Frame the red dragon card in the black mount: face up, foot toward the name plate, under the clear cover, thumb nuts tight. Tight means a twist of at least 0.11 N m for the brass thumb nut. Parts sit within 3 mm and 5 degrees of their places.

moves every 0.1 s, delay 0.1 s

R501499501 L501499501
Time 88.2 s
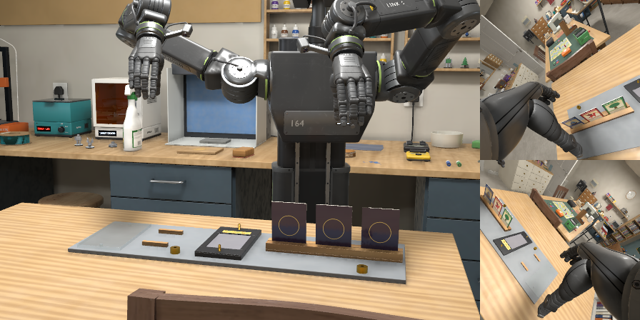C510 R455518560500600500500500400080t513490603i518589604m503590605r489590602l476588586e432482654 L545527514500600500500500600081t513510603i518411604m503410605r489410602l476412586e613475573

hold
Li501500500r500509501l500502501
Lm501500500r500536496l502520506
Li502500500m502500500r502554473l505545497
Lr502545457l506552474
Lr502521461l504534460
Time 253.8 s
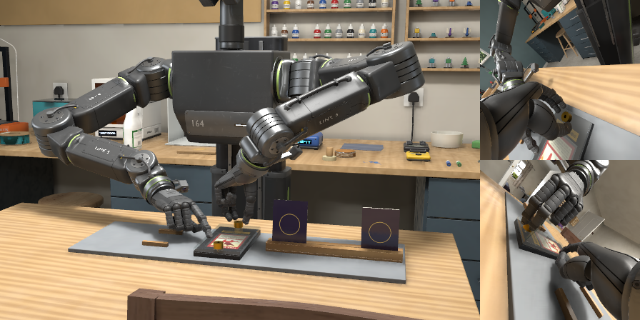C510 R476588524527589463551455427000t528565579i524592602m504534554r492532550l481531546e391544597 L499578533501600499577498436025t512479604i520442605m505441605r492466555l482467550e575506542

L500499500500438501500e532499521
L499499501500444502500e525502517
L498498503500447502500e519512513
L498499503499446502500e515522509
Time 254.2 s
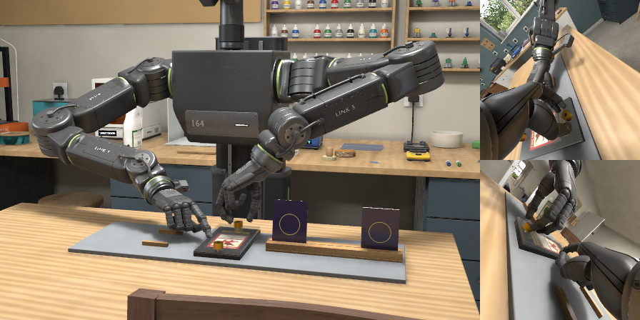C510 R476588524527589463551455427000t528565579i524592602m504534554r492532550l481531546e391544597 L500578533502600500600498505025t512479604i520442605m505441605r492466555l482467550e588505549

L499499501499443501500
Ri499484504 L499499499498439501500
L498500498498436501500e475513480
Ri499485504 L497501499498438501500e462506473
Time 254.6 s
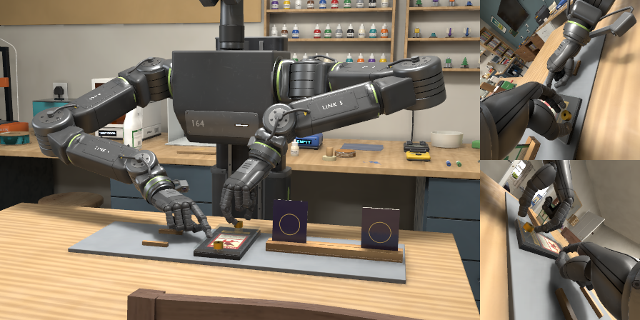C510 R476588524527589463551455427000t528565579i524592602m504534554r492532550l481531546e391544597 L500578534502600502572498569025t512479604i520442605m505441605r492466555l482467550e590512550

L497503500498442501500t500501500e446484468
L498503500498456500500t500495500i500505500m500505500e445468473
L500502499498475499500t500491500i500510500m500510500e459470484
L501501499t501496500i499501500m500501500
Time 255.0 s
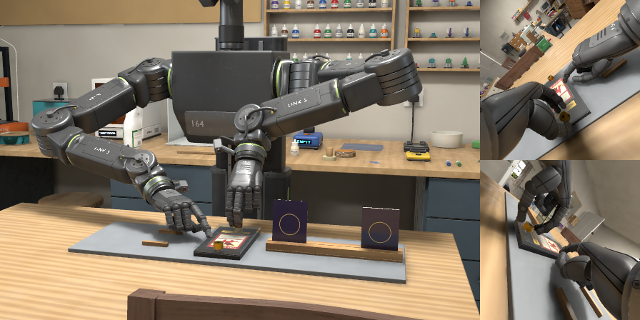C510 R476588524527589463551455427000t528565579i525592602m504534554r492532550l481531546e391544597 L499579533499600501516499599021t512478604i520444605m505444605r492466555l482467550e574509541

Lt500501501i500501500m500501500
Li500503500m500501500
Lt500494499i500505499m500505499l500500499
Ri498484504 Lt501486496i499508498m500508498r500500498l500500498
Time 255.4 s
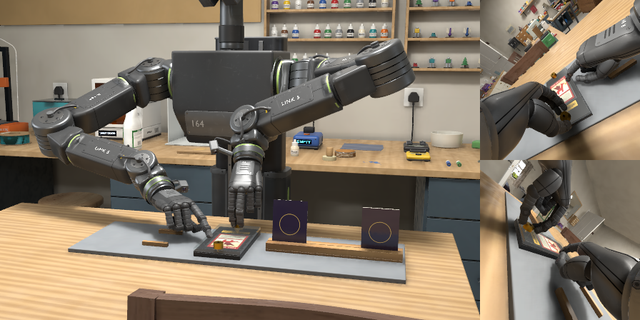C510 R476588524527589463551455427000t528565579i524593602m504534554r492532550l481531546e391544597 L499579533500600500512500599016t513476605i520448605m505447605r492466555l482467550e570505539

Lt502480493i498509497m499510496l501500498
Lr500500497l501500498
Li498509497l501499498
L500500500r500500498
Ri497484503 Lt501483494i499509497r500500498l500500498
L500500500500514500500r500500498l500500498e512495505
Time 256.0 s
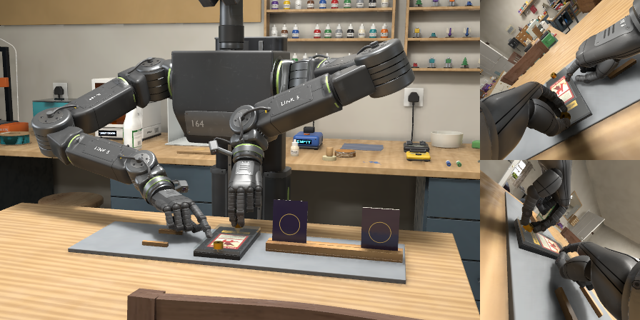C510 R476588524527589463551455427000t528565579i524592602m504534554r492532550l481531546e391544597 L499579533500600500512500599010t513473604i519451605m504450605r492466552l483467547e570505539

L500500500500536500500e534500516
Ri498484504 L501500501500556500500r500500498l500500498e553511527
Ri498483504 L502501501500565500500e555518531
L502500501500564501500e540510526
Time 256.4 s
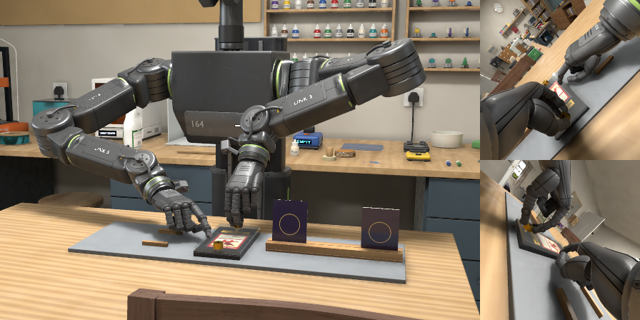C510 R476588524527589463551455427000t528565579i524592601m504534554r492532550l481531546e391544597 L499579533501600501546499589009t513473604i520451605m504451605r492467550l482467545e579506544

L501500501500559501500r500499499l500499499
L501500500500553502500
L500500499500549501500e498492499
L500500498500546501500m501510496r499499499l500499500e497510496
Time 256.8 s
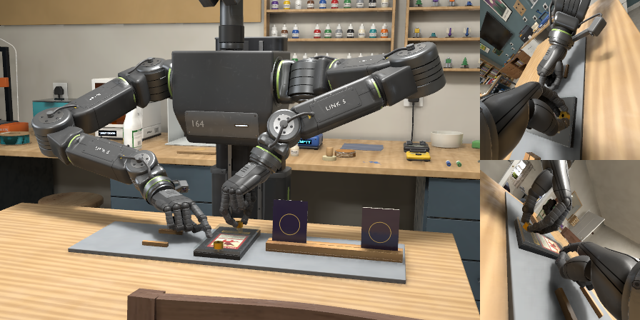C510 R476588524527589463551455427000t528565579i524592602m504534554r492532550l481531546e391544597 L499580534502600501594498533009t512471604i520451605m504449605r492466548l482466543e588505550

L500500499500546501500e496526494
Ri498482504 L500500500501552501500
L500500500501560501500
L499500501501566501500
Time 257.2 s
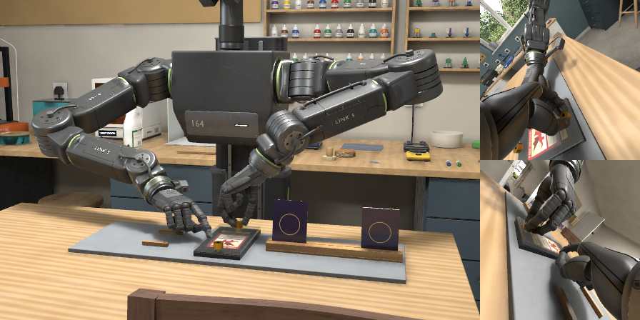C510 R476588524527589463551455427000t528565579i524592602m504534554r492532550l481531546e391544597 L499579533502600499597498476009t513472604i521450605m505449605r491465547l482465543e586511548

Ri498482505 L499500501501568501500e455507474
Ri497482505 L499500501501568500500e445493475
L499500501501565500500t498484494i498510496r500499499e439478477
Ri497483504 L500499501501547500500
